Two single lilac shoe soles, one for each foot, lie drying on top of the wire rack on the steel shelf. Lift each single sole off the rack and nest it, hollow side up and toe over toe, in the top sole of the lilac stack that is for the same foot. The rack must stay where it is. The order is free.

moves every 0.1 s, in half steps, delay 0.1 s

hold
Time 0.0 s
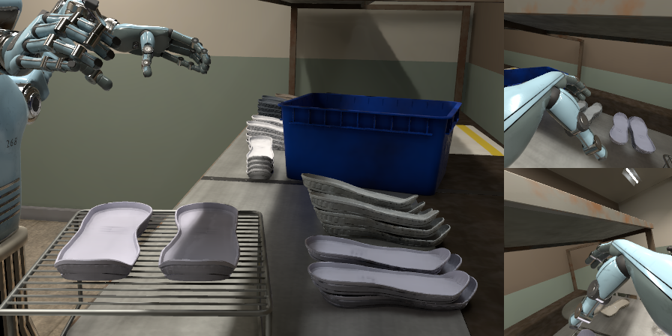C514 R452518455587549500525456414108t516523626i525655627m507655627r489656622l472656603e349516436 L462528579540567438411513457108t516477626i525345627m507345627r489344622l472344603e381505661

R500498500 L500498500
hold
Re500512500 Le500512500
Re502522500 Le500520500
Re501526498 Le500524500
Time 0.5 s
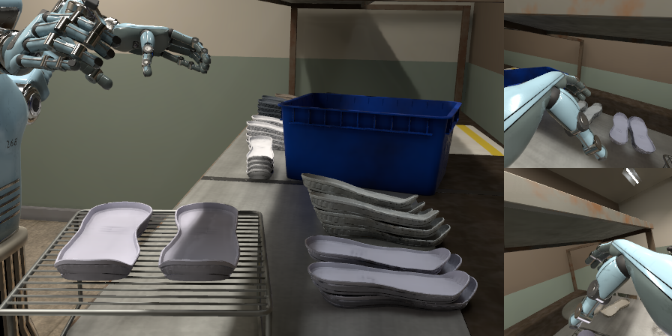C514 R452518455587549500525456414108t516523626i525655627m507655627r489656622l472656603e349517436 L462528579540568438411513457108t516477626i525345627m507345627r489344622l472344603e381506661

R498496500e502526500 L498496500e502524500
Re504530499 Le502528500
Re504532501 Le501532498
Re506534500 Le503534497
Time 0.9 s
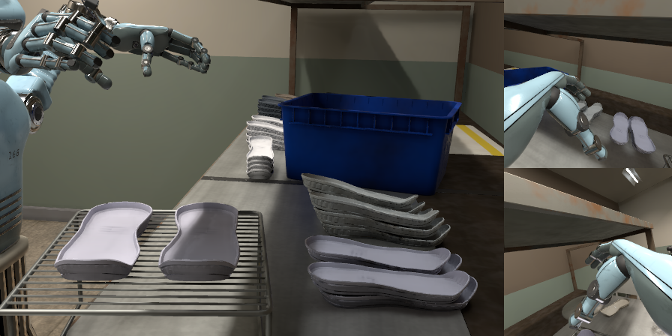C514 R452518455587549500525456414108t516523626i525655627m507655627r489656622l472656603e350523436 L461528579540568438411513457108t516477626i525345627m507345627r489344622l472344603e382512661

Re506534500 Le505534497
Re507534502 Le505534495
Re509536502 Le505534495
Re509534502 Le505534495
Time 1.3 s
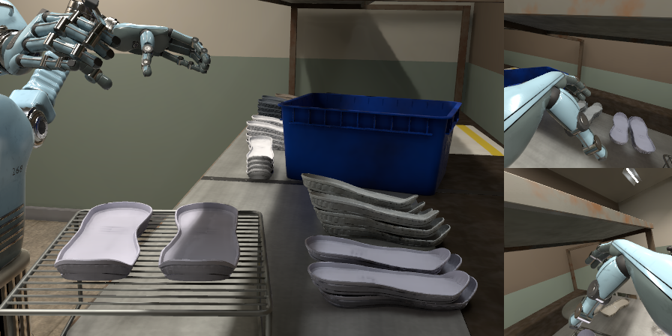C514 R452518455587550500525456414108t516523626i525655627m507655627r489656622l472656603e351531436 L461528579540568438411513457108t516477626i525345627m507345627r489344622l472344603e382519660

Re509532504 Le506532492
Re509532504 Le506532492
Re511532503 Le506532492
R500500500e511532503 Le508532492
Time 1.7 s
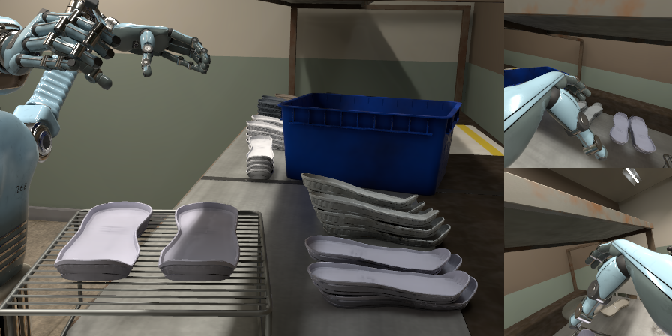C514 R452518455587550501525457414108t516523626i525655627m507655627r489656622l472656603e353538437 L461528579540568438411513457108t516477626i525345627m507345627r489344622l472344603e384527658

Re512530505 L500500500e508532490
Re510528506 Le508528490
Re509522504 L500500500e506524492
R500500500e507518502 Le505518495
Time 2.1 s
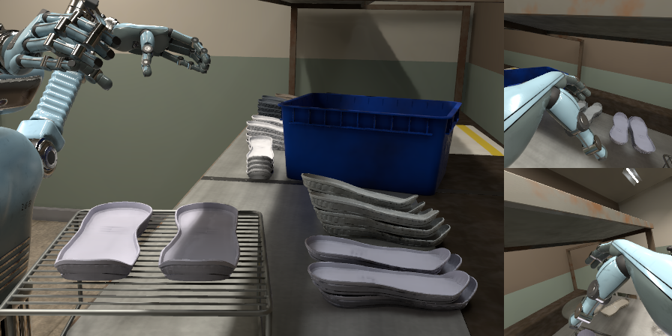C514 R452518455587550501525457414108t516523626i525655627m507655627r489656622l472656603e356544438 L462528579540568438411513457108t516477626i525345627m507345627r489344622l472344603e385533656

R500502500e506514500 Le503514497
Re504510501 L500502500
R500502500
hold
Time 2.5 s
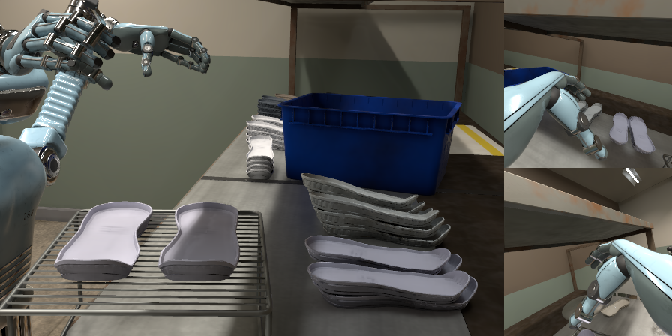C514 R452518455587549500525456414108t516523626i525655627m507655627r489656622l472656603e357548438 L462528579540567438411513457108t516477626i525345627m507345627r489344622l472344603e386537655

hold
hold
R518508491494488491500 L507502529
R535512483487476481500 L511502559
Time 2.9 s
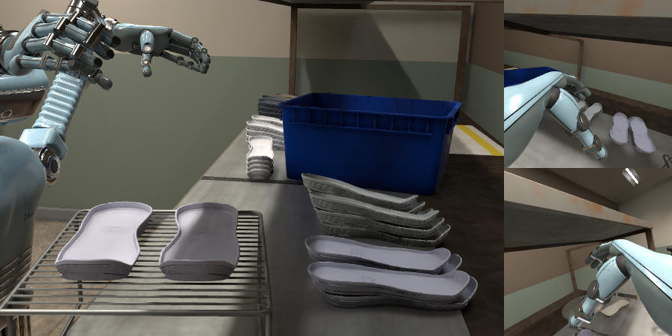C514 R453518454588547503527454415108t516523626i525655627m507655627r489656622l472656603e357550437 L462528582540567438411513457108t516477626i525345627m507345627r489344622l472344603e387538657

R537512485486474477500 L513502569
R533508490488474476500 L509500562
R527504493487472474500 L503500538
R523506492487474474500 L501502512
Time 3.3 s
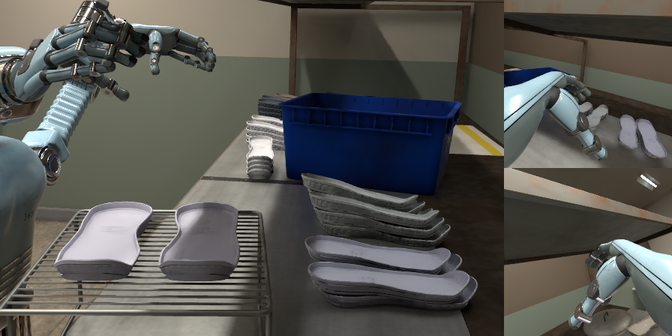C514 R461519453593534515533442426108t516523626i525655627m506655627r489656622l472656603e357562431 L464528594540567437411513457108t516477626i525345627m507345627r489344622l472344603e388546663

R521510495485474475500
R523514501484472477500
R522520507483472480500
R525526510482472484500
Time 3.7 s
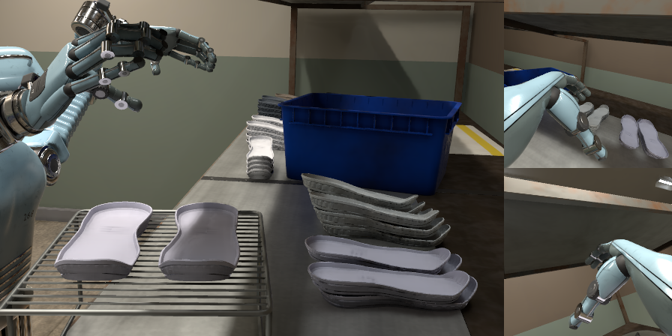C514 R466522453593520532536426443108t516523626i525655627m506655627r489656622l472656603e356581426 L464529594540567438411513457108t516477626i525345627m507345627r489344622l472344603e389548664

R531534517481470488500
R540538527477470491500
R552532543473474492500
R561524555472478495500
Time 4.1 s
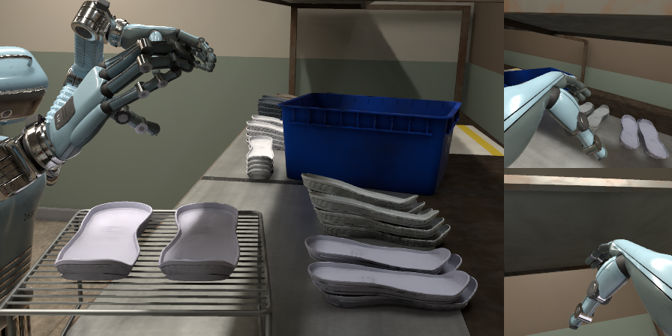C514 R473528458586520547540417462108t516523626i525655627m506655627r489656622l472656603e358588426 L464528594540567438411513457108t516477626i525345627m507345627r489344622l472344603e389548663

R570508565470484495500
R576490572468490496500
R580480575468496498500
R580480575471502499500
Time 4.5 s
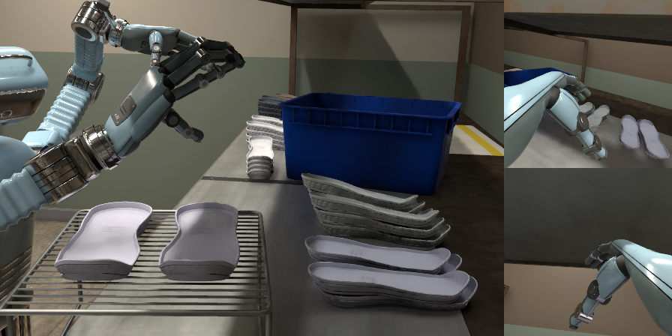C514 R492529475581530549540409490108t516523626i525655627m506655627r489656622l472656603e380585428 L464529594540567438411513457108t516477626i525345627m507345627r489344622l472344603e389547663

R580490573472506503500
R581504570473508507500
R578518567472510511500
R574530566470512514500
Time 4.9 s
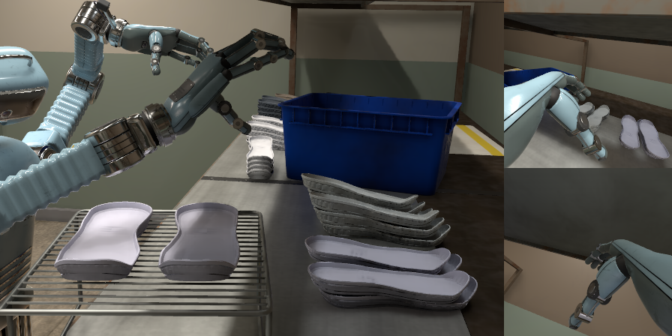C514 R508530489582542540543410506108t516523626i525655627m506655627r489656622l472656603e393575433 L464529594540567438411513457108t516477626i525345627m507345627r489344622l472344603e389547663

R561536557469514516500
R547540548469516518500
R530538532469518518500e510430533
R517536518472518519500e499430531
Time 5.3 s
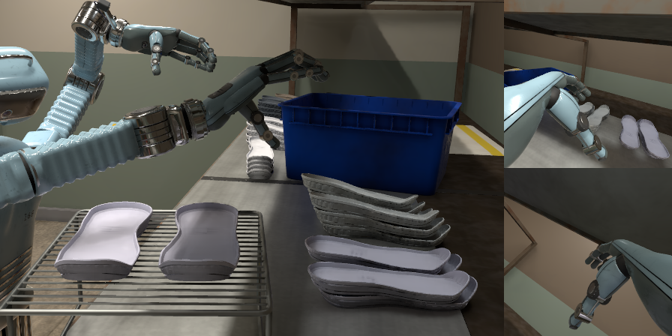C514 R521541500578561517557421522108t516523626i525655627m506655627r489656622l472656603e403558442 L464529594540568438411513457108t516477626i525345627m507345627r489344622l472344603e389548663

R501534504472520521500
R485534491475520523500
R472532478477520524500
R464532470480520526500
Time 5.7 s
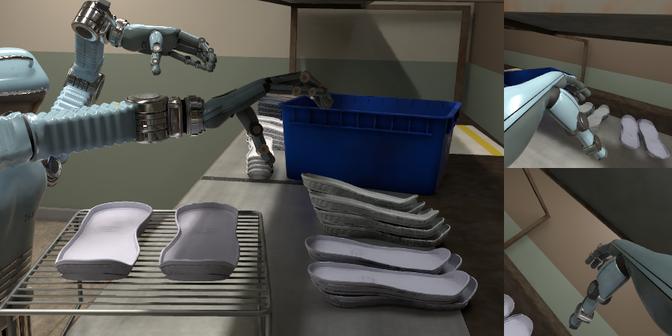C514 R519548499569573497571434526108t516523626i525655627m506655627r489656622l472656603e401548446 L464529594540567438411513457108t516477626i525345627m507345627r489344622l472344603e389548663

R456534464482520527500
R451532459482520529500
R447530453483520531500
R446526449485520531500
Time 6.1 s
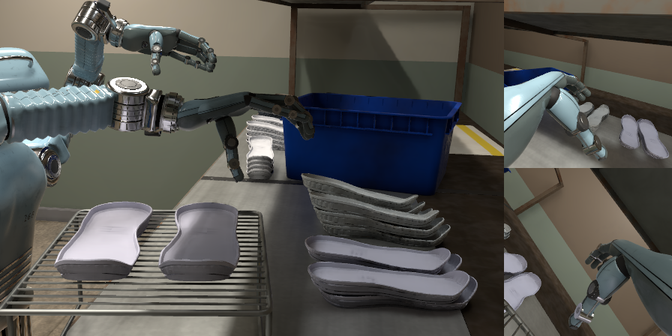C514 R509556489551583477586454522108t516523626i525655627m506655627r489656622l472656603e393541446 L464529594540567438411513457108t516477626i525345627m507345627r489344622l472344603e389548663

R446524448485518531500 L500498500
R443522444485518531500e470488497
R441522445487518532500e475488498
R441520445487518532500e479492497
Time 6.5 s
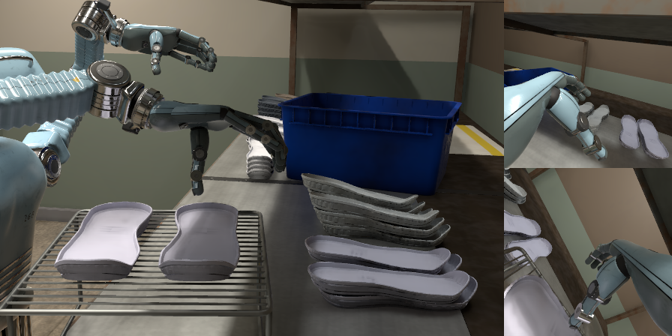C514 R495562477527588462596477513108t516523626i525655627m506655627r489656622l472656603e386539445 L464528594540567438411513457108t516477626i525345627m507345627r489344622l472344603e389548663

R448518449488518528500
R457516459491516523500
R475508475495510514500
R492500492
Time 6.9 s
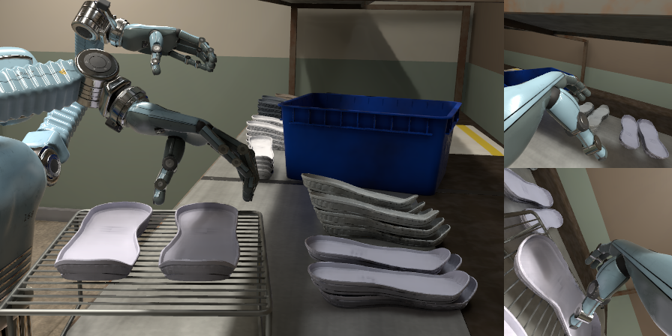C514 R483566467505588454600496503108t516523626i525655627m506655627r489656622l472656603e382538444 L464528594540567438411513457108t516477626i525345627m507345627r489344622l472344603e389548663

hold
hold
hold
hold
R503526497
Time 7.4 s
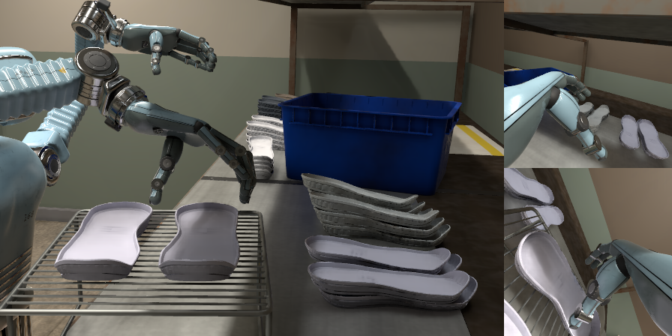C514 R483566466504588453600497502108t516523626i525655627m506655627r489656622l472656603e382538444 L464528594540567438411513457108t516477626i525345627m507345627r489344622l472344603e389548663

R507552496
R507556496
R504544499
R500534500
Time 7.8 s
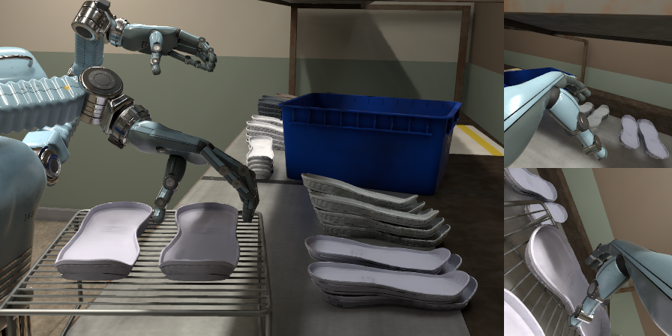C514 R484575466504588453600497502108t516523626i525655627m506655627r489656622l472656603e383541443 L464528594540568438411513457108t516477626i525345627m507345627r489344622l472344603e389548663

R498526500
R498520500
R500516500
hold
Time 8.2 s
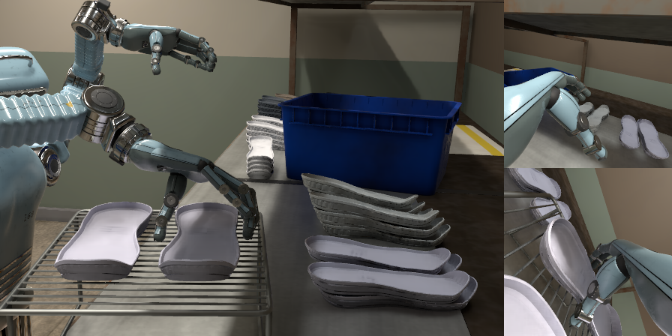C514 R484581466504588453600496502108t516523626i525655627m506655627r489656622l472656603e383542441 L464528594540567438411513457108t516477626i525345627m507345627r489344622l472344603e389548663

hold
hold
Rt500505500i500495500m500495500r500495500l500497502
hold
Rt500505500i500495500m500495500r500495500l500497502
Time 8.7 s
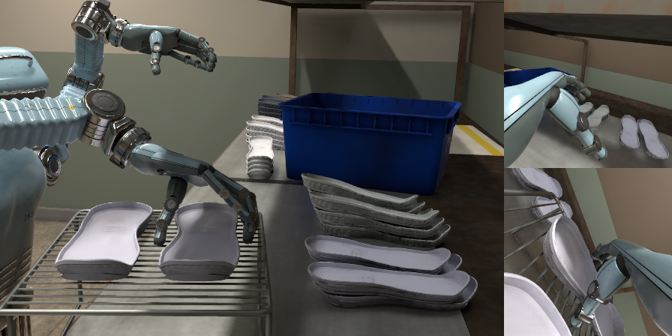C514 R484582466504588453600497502108t516524626i525654627m506654627r489655622l472655604e383543441 L464528594540567438411513457108t516477626i525345627m507345627r489344622l472344603e389548663

Rt500504501i500495500m500495500r500495500l500493501
Rt500504502i500495500m500495500r500495500
R498500500t501504500i500495500m500495500r500495500l500495500
Rt501506500i500495500m500495500r500495500l500496499
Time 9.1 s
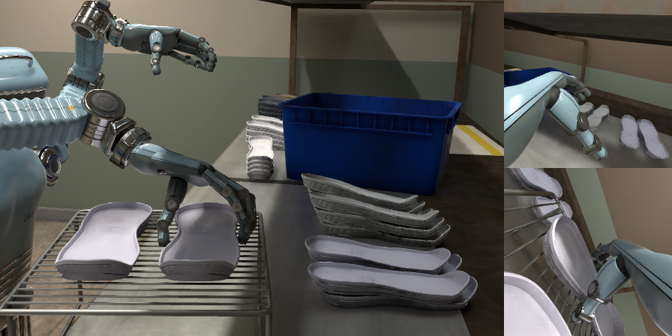C514 R484582466504588453600497502101t516529627i525646627m506647627r489647622l472646607e383543441 L464528594540567438411513457108t516477626i525345627m507345627r489344622l472344603e389548663

Ri500495500m500499500r500495500l500495500
Ri500495500m500501500r500495500l500495500
R500500500t500503498i500495500r500495500l500495500
Rt500500501i500499500m500499500r500499500l500499500
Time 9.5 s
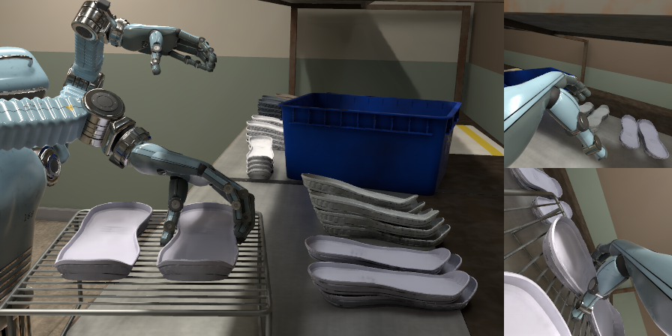C514 R484582466504588453600497502094t516532628i525641627m506645627r489642622l472641606e383543441 L464528594540567438411513457108t516477626i525345627m507345627r489344622l472344603e389548663

Rt500504502i500496501m500496500r500499501
Rt500509503i499493502m500494501r500498501
Rt500511502i499491502m500494501r500498501
hold
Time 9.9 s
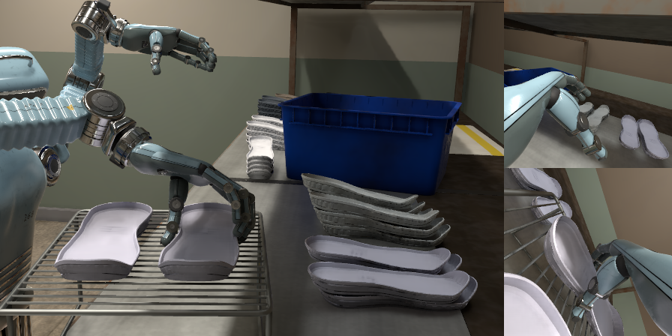C514 R484582466504588453600497502091t516534629i525639628m506644627r488640622l472640606e383543441 L464528594540567438411513457108t516477626i525345627m507345627r489344622l472344603e389548663

Rt501508500m500495500r501497500
Ri500493500
Rt501506499
Rr500497501
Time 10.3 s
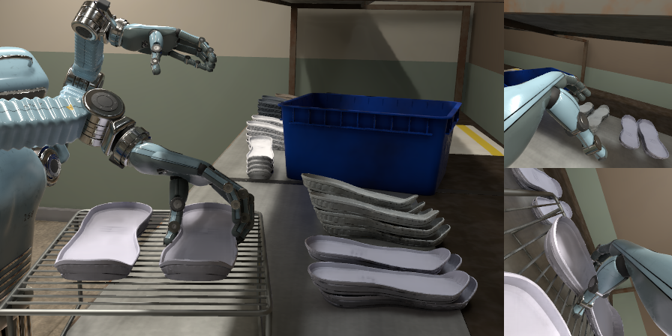C514 R484582466504588453600497502086t516538629i525637628m506642628r488638622l472640606e383543441 L464528594540567438411513457108t516477626i525345627m507345627r489344622l472344603e389548663

hold
hold
hold
Rt500507501i499493501m500495500l500499500
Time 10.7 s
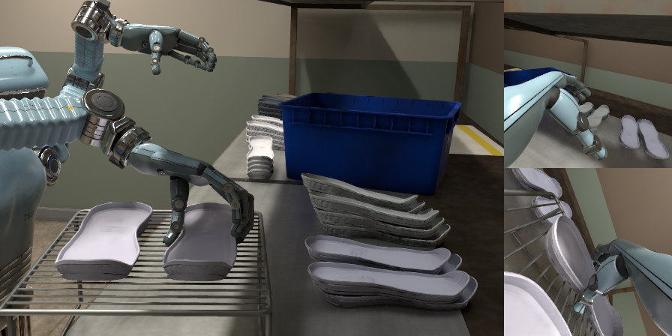C514 R484582466504588453600496502085t516538628i525636628m506642627r488638622l472640606e383543441 L464528594540567438411513457108t516477626i525345627m507345627r489344622l472344603e389548663

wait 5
Rt500506500r501498500l500499500
hold
hold
Rt500508501i500492500m500494500r501497500l500497500
Rm500493500
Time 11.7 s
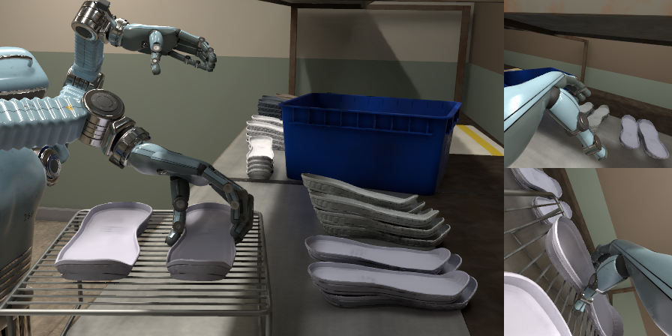C514 R484582466504588453600496502078t516542628i525634628m506639628r489636622l472636607e383543441 L464528594540567438411513457108t516477626i525345627m507345627r489344622l472344603e389548663

Rt500508501i500492500
R500498500i500492500r500497501l500499500
R500486502t500508500m500494500r500497501e500488508
R502474510
R504466524
R507464537
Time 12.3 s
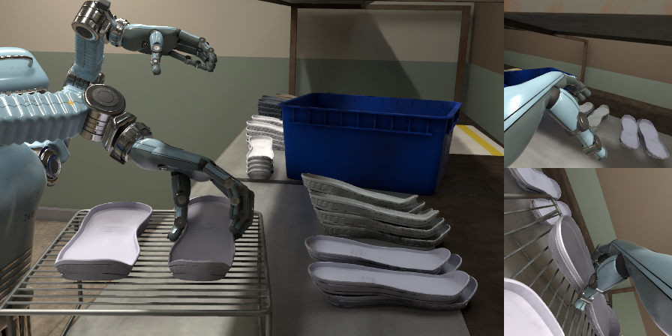C514 R485579466504588453600497502076t516543628i525633628m506638628r489634623l472634607e383541443 L464528594540567438411513457108t516477626i525345627m507345627r489344622l472344603e389548663

R513468559
R515474579500496500500
R513478596500494500500e539464550
R511482602500492500500t500508500i499490500m500492499r500498500l500497500e538462554
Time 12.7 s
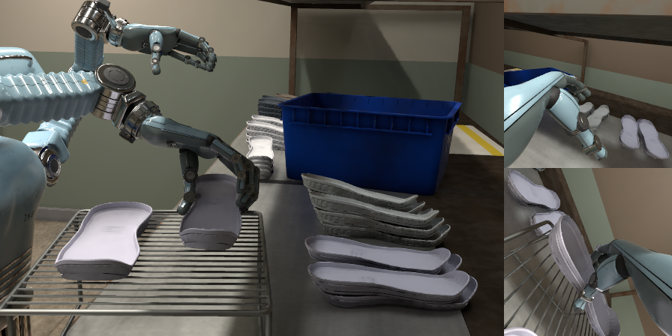C514 R488572481504588454600497504074t516545628i525632628m506638628r489634623l472634607e392533452 L464528594540568438411513457108t516477626i525345627m507345627r489344622l472344603e389548663

R508484605500488498500e536468553
R502486607500486498500e531472552
R497488604500484500500e527476551
R495490604500482500500e525480550
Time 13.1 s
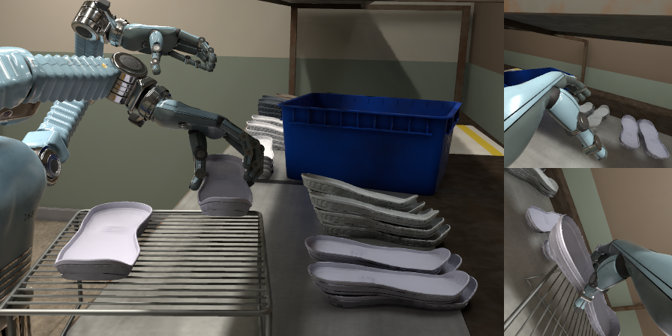C514 R489569502508588453599497511073t516545628i525631627m506637627r489633623l472631607e398528461 L464528594540568438411513457108t516477626i525345627m507345627r489344622l472344603e389547663

R493492605500482500500e525482550
R491496605502482500500e525484551
R493504605502480500500t499507501r500498500e525488550 L498500500
R493514603500480500500e527494551
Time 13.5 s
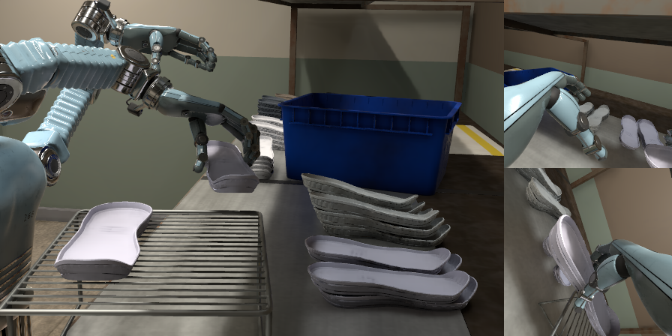C514 R488568525514588455597497524072t516545628i525631627m506636627r489633623l472631607e403523473 L464528594540567438411513457108t516477626i525345627m507345627r489344622l472344603e389547663

R494528600500480500500e529500551
R494540594502480500500e530504548
R496556585501480498500e533510543
R495570573501482498500e537516540
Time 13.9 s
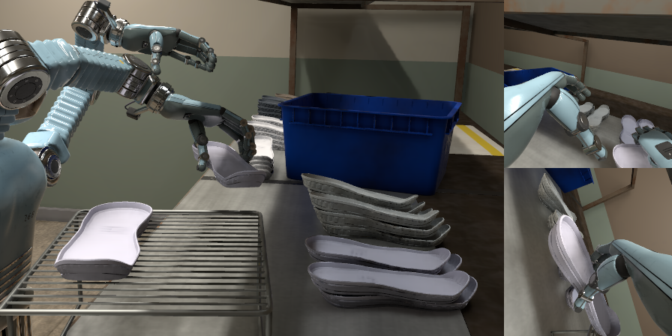C514 R487573548520588457592497538070t516546629i525630627m506636627r489632623l472631607e410523485 L464529594540568438411513457108t516477626i525345627m507345627r489344622l472344603e389548663

R496584559500486500500e540524537
R497594546500490500500e542530535
R497600536502494500500e541536533
R497598528502496500500e541538531
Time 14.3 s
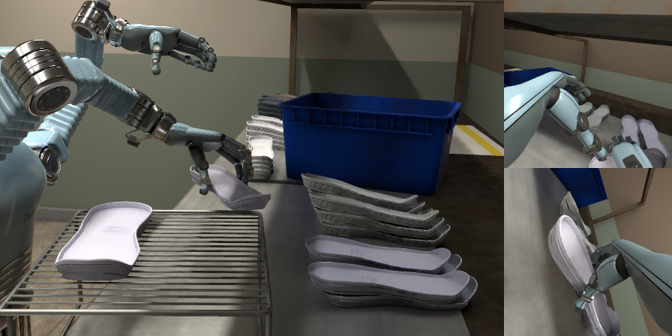C514 R487591562525588460588497548070t516546629i525630627m506636627r489632623l472631607e418527494 L464529594540567438411513457108t516477626i525345627m507345627r489344622l472344603e389548663

R498592517e538540528
R499580511e532538523
R498566507e527534518
R497550505e522528513
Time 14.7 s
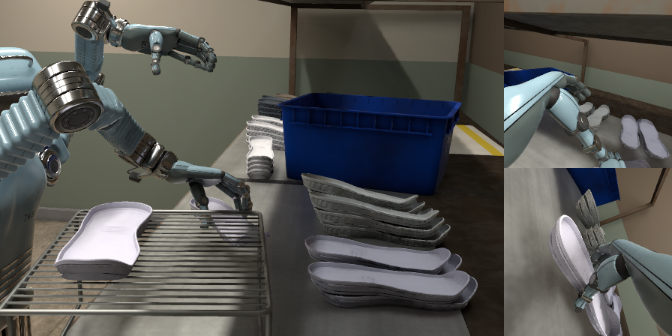C514 R487612567526588461587496549070t516546629i525630627m506636627r489632623l472631607e427536500 L464529594540568438411513457108t516477626i525345627m507345627r489344622l472344603e389548663

R498538500e516524508
R500530500e512518505
R500522500e507512504
R498514500
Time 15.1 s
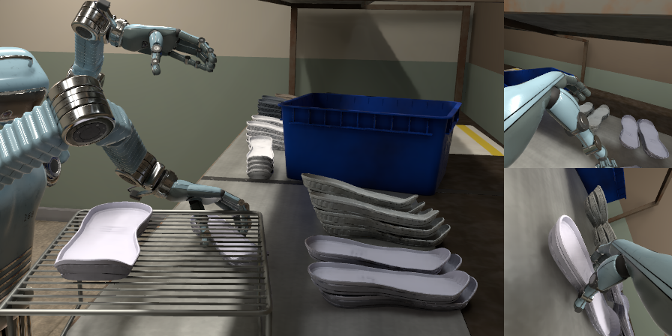C514 R487622567526588461587496549070t516546629i525630627m506636627r489632623l472631607e431542503 L464529594540567438411513457108t516477626i525345627m507345627r489344622l472344603e389548663

R498508500
hold
hold
Ri500493500m500495500r500498500
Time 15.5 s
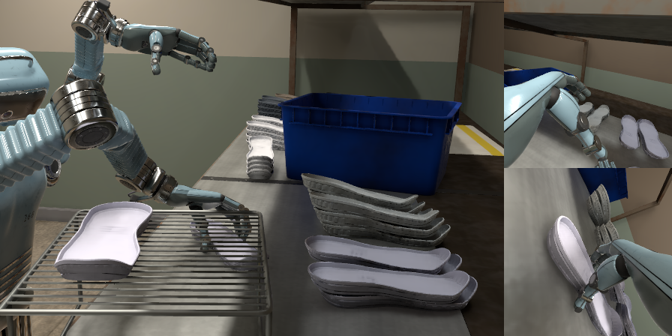C514 R486624567526588461587496549070t516546629i525630627m506635627r489632622l472631607e431543503 L464528594540567438411513457108t516477626i525345627m507345627r489344622l472344603e389548663

Rt500503500i500497500m500498500r500499500
Rt500499500i500501500m500501500r500501500
Rt500497500i500503500m500503500r500503500l500503500
Rt500496500i500504500m500504500r500505500l500505500
Rt500490500i500514500m500512500r500517500l500517500
Rt500477496i499522499m500518499r500525499l500520497
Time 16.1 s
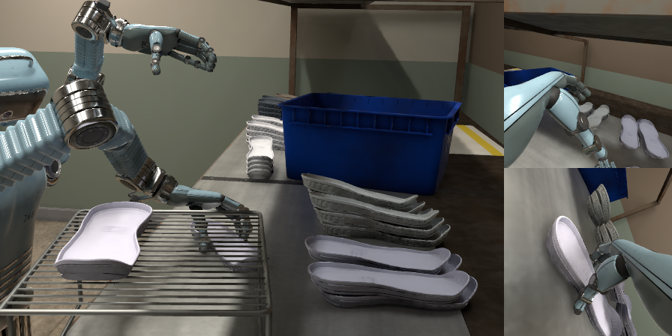C514 R486624567526588461587496549079t516542629i525635628m506640627r489636623l472636607e431543503 L464528594540567438411513457108t516477626i525345627m507345627r489344622l472344603e389548663

Rt500480497i500517499m500514499r500517499l500517495
Rt500488498i500510499m500506500l501505499
Ri500502500l501498502
Rl500500501
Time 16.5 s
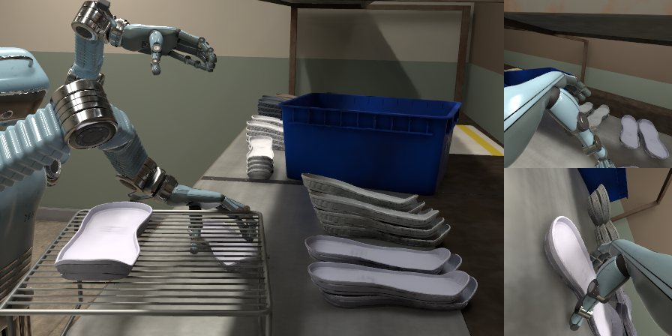C514 R486623567526588461587496549108t516522627i525655627m506656627r489657622l472655603e431543503 L464528594540567438411513457108t516477626i525345627m507345627r489344622l472344603e389548663

Rt500501500
hold
R500490498
R500478498
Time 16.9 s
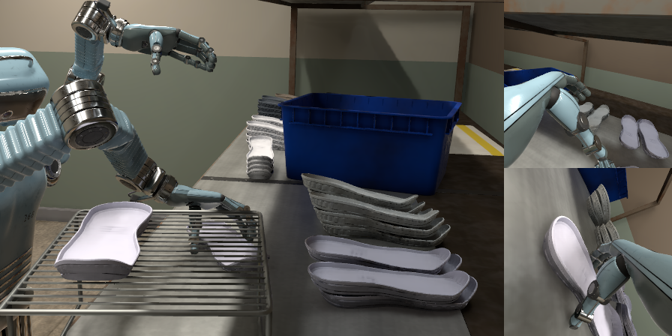C514 R486623567526588461587496549108t516523627i524655627m506655627r489657622l472655603e431543503 L464529594540567438411513457108t516477626i525345627m507345627r489344622l472344603e389548663

R498464500
R498454500
R500448500e479468489
R500442500e475466492
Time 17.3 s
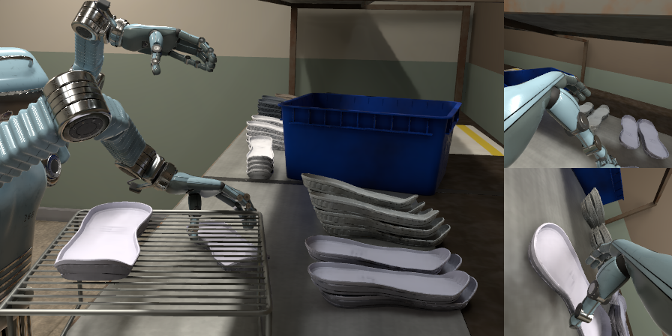C514 R486615567526588461587496549108t516523627i524655627m506655627r489657622l472656603e429539501 L464528594540567438411513457108t516477626i525345627m507345627r489344622l472344603e389548663

R500456500
R498482500
hold
hold
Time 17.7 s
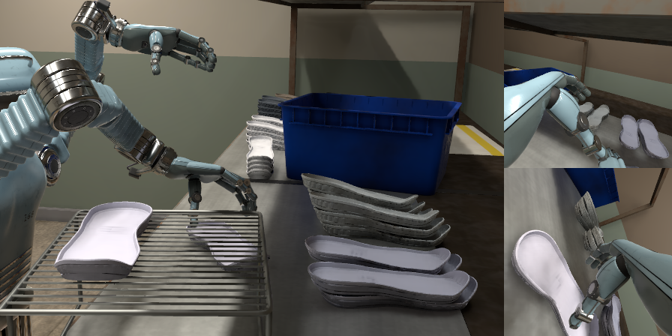C514 R486608567526588461587496549108t516523627i524655627m506655627r489657622l472656603e425534500 L464529594540567438411513457108t516477626i525345627m507345627r489344622l472344603e389548663

R497474488 L508520506506510490500
R494444477500502500500 L517544512513520478500
R492422469e460462463 L521552511514522474500
R490412461500504502500e453460458 L522550505514522474500
